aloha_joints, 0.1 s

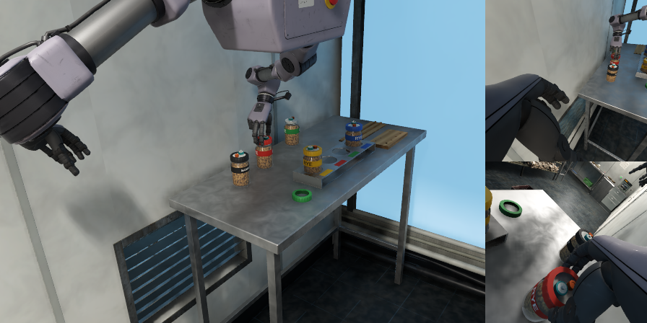R joints 29 26 42 53 -97 -126, 424 -435 119, 0 -1 -100, -25 97 -1, 57, tips 14 11 124, 24 83 125, 5 84 125, -12 43 56, -28 40 51. L joints -16 66 116 102 -58 -19, 353 330 322, -30 -39 -87, -77 63 -2, 87, tips 15 4 124, 25 -97 126, 5 -98 126, -15 -98 121, -38 -95 107. Torso joints 742. Base. Camera -559 744 687, 63 -67 -39, -75 -66 -7
[-0.277, 1.145, 2.021, 1.779, -1.014, -0.340, 0.90, 0.015, 0.004, 0.124, 0.025, -0.097, 0.126, 0.005, -0.098, 0.126, -0.015, -0.098, 0.121, -0.038, -0.095, 0.107, 0.509, 0.452, 0.736, 0.929, -1.689, -2.202, 0.59, 0.014, 0.011, 0.124, 0.024, 0.083, 0.125, 0.005, 0.084, 0.125, -0.012, 0.043, 0.056, -0.028, 0.040, 0.051, 0.742, 0.000, 0.000, 0.000]

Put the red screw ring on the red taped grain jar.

[-0.286, 1.163, 2.024, 1.793, -1.001, -0.343, 0.91, 0.015, 0.004, 0.124, 0.025, -0.097, 0.126, 0.005, -0.098, 0.126, -0.016, -0.098, 0.121, -0.038, -0.096, 0.107, 0.350, 0.500, 0.933, 1.096, -1.548, -1.908, 0.44, 0.018, 0.052, 0.113, 0.023, 0.062, 0.122, 0.005, 0.063, 0.120, -0.012, 0.042, 0.056, -0.027, 0.039, 0.052, 0.741, 0.000, 0.000, 0.000]
